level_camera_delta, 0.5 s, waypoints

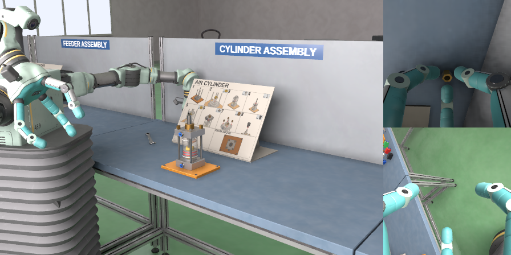R -257 197 794, 62 75 -25, -69 66 28, 86, tips 0 -51 147, 45 25 147, -45 25 147. L -3 484 1948, 5 100 7, 8 -7 99, 23, tips 0 20 146, 17 -10 146, -17 -9 146. Base. Camera 504, 0 24 97, 100 2 0

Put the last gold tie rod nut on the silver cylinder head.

R500500499500500500501t500499500i500500500m499500500 L500506500500500500499t500498500i499500500m501500500 B500500500
